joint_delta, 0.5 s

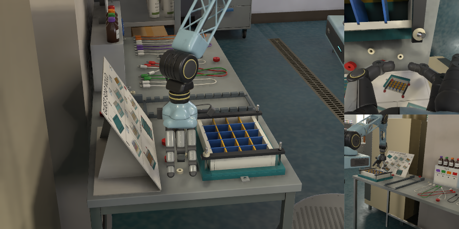R joints -26 60 20 79 -21 43 -44, 678 502 942, -1 5 -100, -11 99 5, 31, tips 0 -28 158, 30 124 157, 0 26 161, -30 118 163. Torso joints 663. Base. Camera 571 1829 1736, 9 -89 -44, -100 -9 -2

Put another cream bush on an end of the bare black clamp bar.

R495527490494492472503501t500500500i500501499m500500500r500503497 B500500500
